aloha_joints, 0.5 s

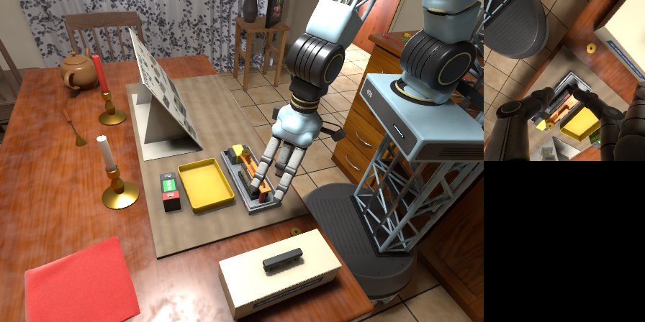R joints -13 21 17 129 -12 30 -15, 492 227 150, 1 1 -100, 58 81 1, 33, tips 0 -30 176, 30 125 157, 0 27 178, -30 123 159. Torso joints 470. Camera 681 741 648, -10 -72 -68, -100 7 7
[-0.221, 0.369, 0.299, 2.256, -0.212, 0.530, -0.264, 0.22, 0.000, -0.030, 0.176, 0.030, 0.125, 0.157, 0.000, 0.027, 0.178, -0.030, 0.123, 0.159, 0.470]

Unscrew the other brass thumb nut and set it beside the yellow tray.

[-0.268, 0.343, 0.130, 2.240, -0.088, 0.552, 0.188, 0.22, 0.000, -0.030, 0.176, 0.030, 0.125, 0.157, 0.000, 0.027, 0.178, -0.030, 0.125, 0.157, 0.470]
